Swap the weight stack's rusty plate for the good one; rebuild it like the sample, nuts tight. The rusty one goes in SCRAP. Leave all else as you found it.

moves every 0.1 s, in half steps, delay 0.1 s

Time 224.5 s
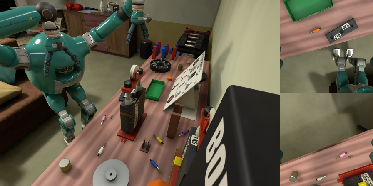C536 R415586409501600500567499574126t500425646i512574647m488574647e352549376 L503568467500600500433500426126t500575645i512426647m488426647e481544529

hold
R500496500 L500496500
R499488502e512508491 L499486502e497488500
R499476502e517506488 L499474502e496474502
R500464500e517494491 L497464500e494464501
R500456500498500499500e515486497 L500456500498500499500e493458499
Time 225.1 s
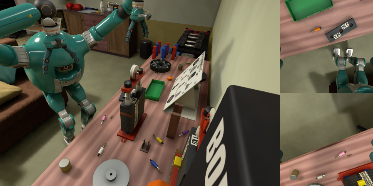C536 R415582409501600500567499574126t500425646i512574647m488574647e354550375 L503564467500600500433500426126t500575645i512426647m488426647e480541529

R499448502e516480499 L500446500e491454495
R499448502e512474501 L499448502e491454495
R500454500e509472502 L499454502e492458497
R500458500e506472502 L500458500e494458498
R499456502e503466502 L500456500e494456498
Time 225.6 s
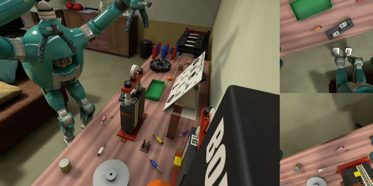C536 R415568409501600499567499574126t500425646i512574647m488574647e357544374 L502550467501600499433500426126t500575645i512426647m488426647e478529528

R499452502e501462506 L499452502e490452500
R499456502498500499500e501464506 L499454502e492456501
R499458502e498462506 L499456502498500499500e494458501
R500456500e497462508 L497456500e492458501
R500456500e498464509 L497456500e488456499
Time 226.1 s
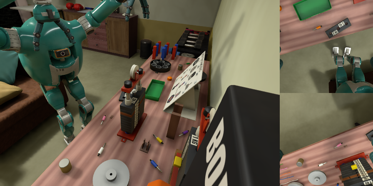C536 R415556410502600499567500574126t500425646i512574647m488574647e357533376 L502537468501600499433500426126t500575645i512426647m488426647e476517528

R499458502e497464510 L499456502e488456499
R499462502e493462509 L499460502e491460498
R500460500e492462514 L500460500e488458496
R500458500e492460517 L500458500e482456494
R500462500e491464518 L501462498e480460490
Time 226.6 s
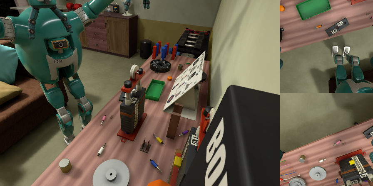C536 R414544410502600499567500574126t500425646i512574647m488574647e356523379 L501525468501600499433500426126t500575645i512426647m488426647e472505527

R501472498e490470520 L502474497e480466487
R504482495502500501500e486470522 L506486495502500501500e475470486
R505496494e491482515 L508500493e482484484
R506510495502500501500 L508512493503500502500
R504508498502500501500
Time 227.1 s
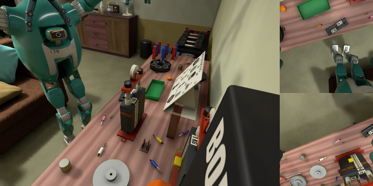C536 R415539409501600500567499574126t500425646i512574647m488574647e353515384 L502521467500600500433500426126t500575645i512426647m488426647e467496523

R500498500 L500498500
hold
hold
E500526
hold
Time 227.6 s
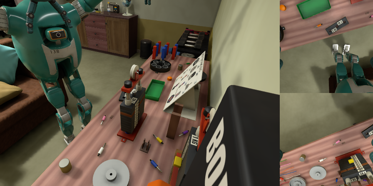C536 R415539409501600500567499574126t500425646i512574647m488574647e354516384 L503522467500600500433500426126t500575645i512426647m488426647e467497522

hold
hold
hold
hold
B502499501
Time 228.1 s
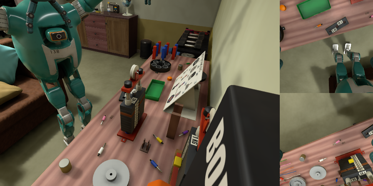C536 R415539409501600500567499574126t500425646i512574647m488574647e354516384 L503522467500600500433500426126t500575645i512426647m488426647e467497522

B508497506
B519493515
B531488524
B541484531
B549481536
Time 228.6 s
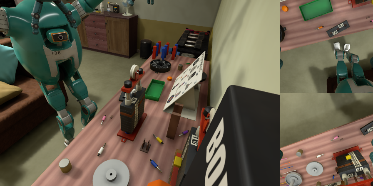C536 R425539404501600500563499578126t500425646i512574647m488574647e362516377 L509521466500600500437500422126t500575645i512426647m488426647e470497520

B555480541
B559479544
B560478546
B559478545
B557479543
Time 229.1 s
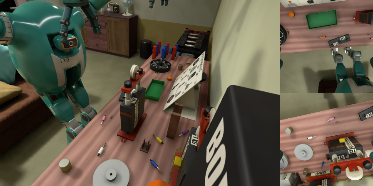C536 R456539386500600501550499587126t500425646i512574647m488574647e397516351 L529522461500600500450500413126t500575645i512426647m488426647e481497509

B552481539
B544484534
B535487527
B525490519
B514494511
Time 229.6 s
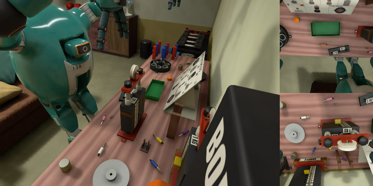C536 R484540377500600501538499592126t500425646i512574647m488574647e432516333 L547522461499600500462500408126t500575645i512426647m488426647e493497501

hold
hold
hold
hold
hold
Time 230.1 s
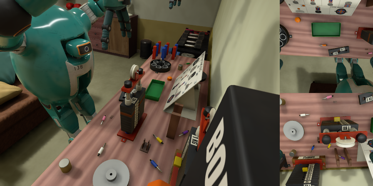C536 R485539377501600500537499593126t500425646i512574647m488574647e436516331 L547521462500600500463500407126t500575645i512426647m488426647e494497501

hold
hold
hold
hold
hold
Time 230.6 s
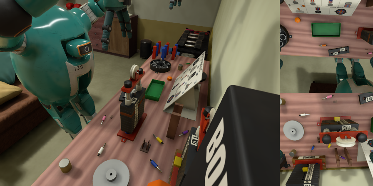C536 R485539376501600501537499593126t500425646i512574647m488574647e436516331 L547521461500600500463500407126t500575645i512426647m488426647e494497500

E501507
E503529
E507557
E509579
E509581
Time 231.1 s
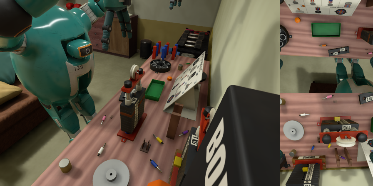C536 R485539376501600501537499593126t500425646i512574647m488574647e436516331 L547521461500600500463500407126t500575645i512426647m488426647e494497500

E507560
hold
hold
hold
hold
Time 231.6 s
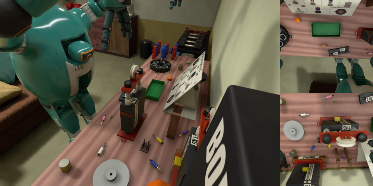C536 R486539376501600501537499593126t500425646i512574647m488574647e436516331 L547521461500600500463500407126t500575645i512426647m488426647e494497500

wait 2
R493516504t500501500i500499500m500499500e492498493 L490508487500490500500t500498500i500502500m500502500
R484536512t500510500i500490500m500490500e481494486 L481518470500476500500t500490500i500510500m500510500e494490506
R474558519498498497500t500512500i500488500m500488500e468488479 L467530450500462500500t500488500i500512500m500512500e493490504
R465574524498496492500t500511499i500489499m500489499e462484478 L457538435501454502500t500489500i500511500m500511500e493494499
R458588528495492487500t500508499i500490499m500490499e467500475 L452546426501450502500t500492500i500511500m500511500
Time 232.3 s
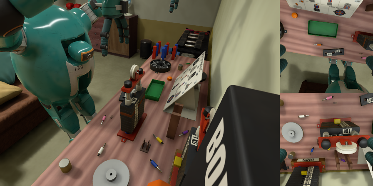C536 R483547379502600500537500593114t500434646i512565647m488565647e433514329 L543525455500600501478500402114t500566646i512435647m488435647e493496501

R459596530494490485500t500506500i500489500m500489500e483518478 L449552421501448502500t500494500i500511500m500511500
R468596529493490483500t500506500i500488500m500488500 L448548419500448500500t500495500i500511500m500511500
R477598529493490483500t500506500i500488500m500488500 L449548421500448500500t500494500i500511500m500511500
R487602530491488484500t500507500i500488500m500488500e528550501 L449550421500446500500t500493500i500511500m500511500
R499602528491488484500t500508500i500488500m500488500 L448550419501446502500t500492500i500511500m500511500
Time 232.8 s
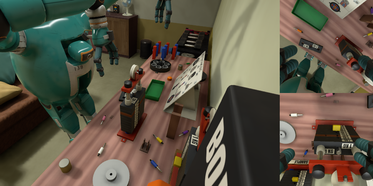C536 R474572386516599494529501596086t500445646i512548647m488548647e429519324 L530538434499600501526502403088t500556646i512451647m488451647e493495496

R512602525490490483500t500509500i500488500m500488500 L448548419501448502500t500492500i500512500m500512500
R520604523490490483500t500509500i500494500m500494500 L449550421500448500500t500491500i500512500m500512500
R526602518490490483500t500509500i500495500m500495500 L449548421500448500500t500491500i500512500m500512500
R530600513491490484500t500509500i500496500m500496500 L448544419501448502500t500491500i500511500m500511500
R531594503492492486500t500503500i500499500m500499500 L451538420501448502500t500489500i500506500m500506500
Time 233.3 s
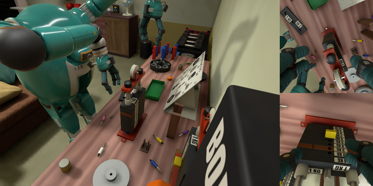C536 R478600393532594487520507598060t500457646i512534647m488534647e441535329 L515552412498600502568503427058t500543646i512469647m488469647e492495481

R530584497494494490500t500508499i500492499m500492499 L455530427500450500500t500488500i500504500m500504500
R525562495t500503500i500498500m500498500e509536509 L465520446500458500500t500488500
R516542496t500505500 L475512464500470500500t500492498i500508498m500508498
R510520497499500498500t500510498i500494499m500494499 L488506484500484500500t500496500i500501500m500501500
Rt500502500i500501500m500501500 L497500495t500498500i500499500m500499500
